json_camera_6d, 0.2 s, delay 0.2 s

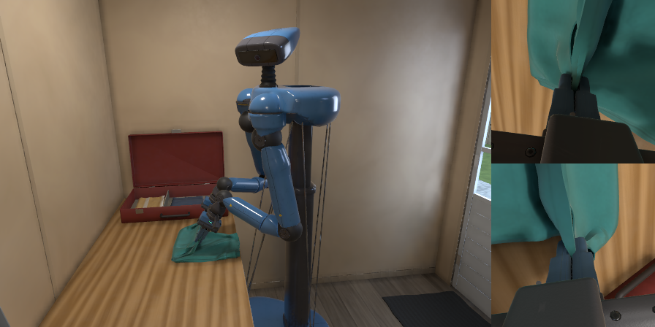R -217 290 1606, -51 84 17, -86 -48 -18, 6. L -209 339 1433, -52 84 17, 85 49 18, 6. Base. Camera 785, -2 -96 -27
{"right": {"position": [-0.217, 0.290, 1.606], "rotation": [0.068, 0.240, -0.968, -0.857, -0.484, -0.180], "gripper": 0.006}, "left": {"position": [-0.209, 0.339, 1.433], "rotation": [-0.070, -0.241, 0.968, 0.854, 0.488, 0.184], "gripper": 0.006}, "base": [0.000, 0.000, 0.000]}

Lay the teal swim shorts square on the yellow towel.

{"right": {"position": [-0.198, 0.310, 1.612], "rotation": [0.069, 0.238, -0.969, -0.839, -0.512, -0.186], "gripper": 0.005}, "left": {"position": [-0.190, 0.358, 1.439], "rotation": [-0.072, -0.241, 0.968, 0.838, 0.512, 0.189], "gripper": 0.006}, "base": [0.000, 0.000, 0.000]}
